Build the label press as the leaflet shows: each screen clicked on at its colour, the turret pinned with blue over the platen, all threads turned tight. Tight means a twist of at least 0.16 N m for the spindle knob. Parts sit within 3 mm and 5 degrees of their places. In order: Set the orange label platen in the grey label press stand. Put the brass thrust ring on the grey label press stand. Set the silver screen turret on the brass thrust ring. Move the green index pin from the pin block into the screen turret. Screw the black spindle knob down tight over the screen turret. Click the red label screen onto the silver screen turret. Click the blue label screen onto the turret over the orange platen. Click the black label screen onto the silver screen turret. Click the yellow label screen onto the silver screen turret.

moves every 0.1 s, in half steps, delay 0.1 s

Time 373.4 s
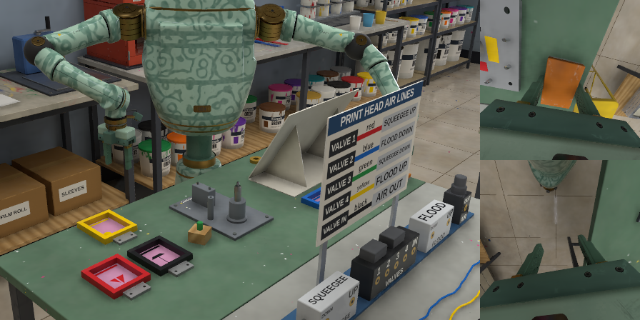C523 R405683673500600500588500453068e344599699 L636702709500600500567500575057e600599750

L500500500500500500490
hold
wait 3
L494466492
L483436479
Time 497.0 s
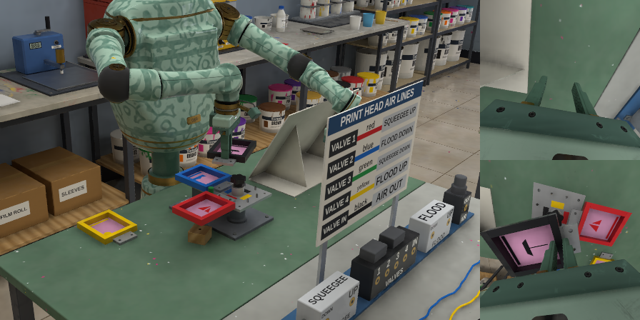C523 R492653627500600500468500405012e426595599 L579681672500600501575501433050e551616737

R581552549501544497500
R553572532501538497500
R528578517500530500500
R511564505500518500500
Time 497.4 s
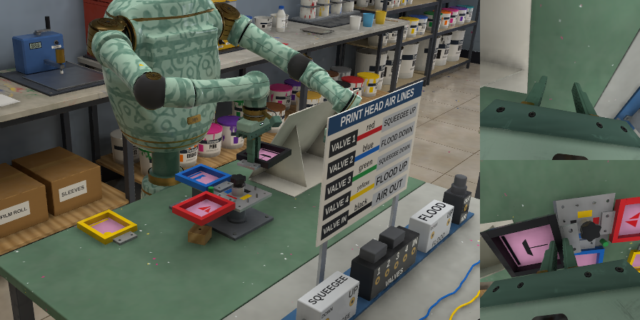C523 R510663638500600500440500420012e443603610 L580681672500600501575501433050e551616737

R502544499
R498524497
hold
hold
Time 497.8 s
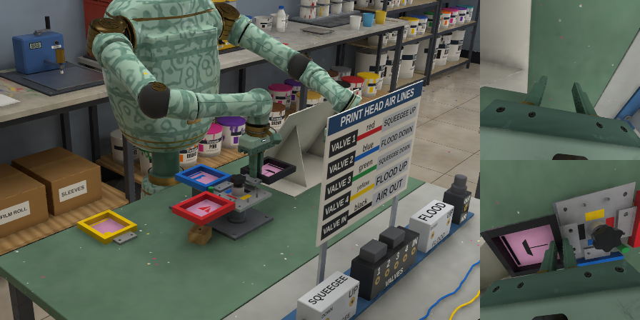C523 R511674638500600500433500425012e444610613 L579681672500600501575501433050e551616737

hold
hold
R498502501
R499504503499500498500
R499506503
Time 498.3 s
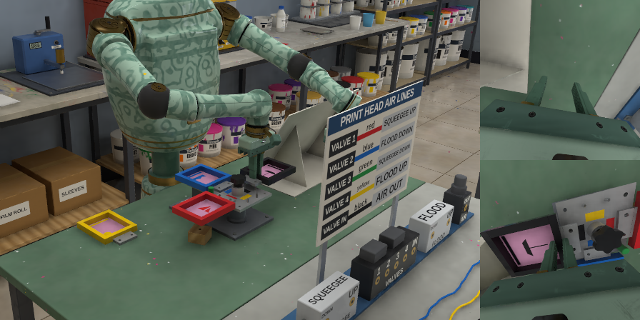C523 R511674638500600500433500425012e444610613 L579681672500600501575501433050e551616737

R501506502
R500506500
R498506501
R498506501
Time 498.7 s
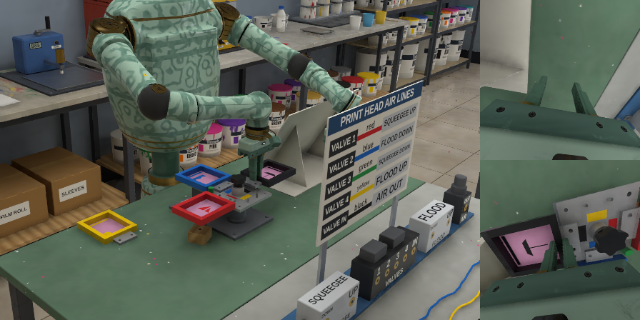C523 R511676638500600500434500425012e444611613 L579681672500600501575501433050e551616737

R500504500
R500504500
R498504501
R498504501
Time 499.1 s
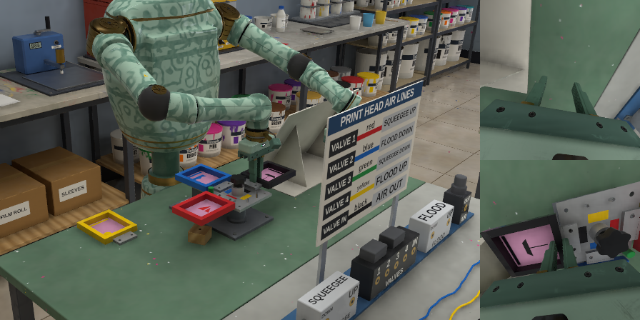C523 R511677638500600500434500425012e444611614 L579681672500600501575501433050e551616737

R498504501
hold
R500502500
hold
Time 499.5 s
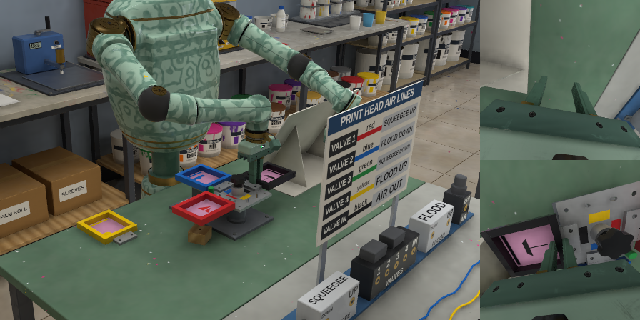C523 R511678639500600500434500425012e444612614 L579681672500600501575501433050e551616737

hold
hold
R497500499502498499500
R497502499
R497504499
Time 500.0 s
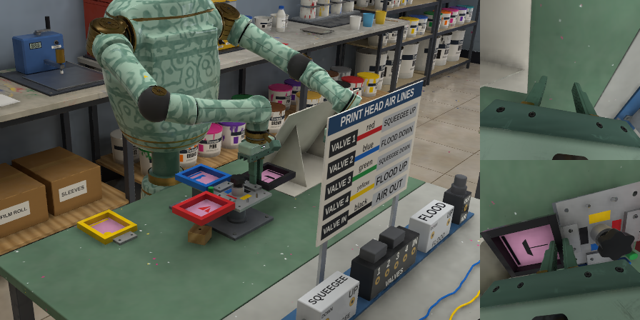C523 R511679638501600500434500425012e444612614 L579681672500600501575501433050e551616737

R499506498
R499508498
hold
R499512498
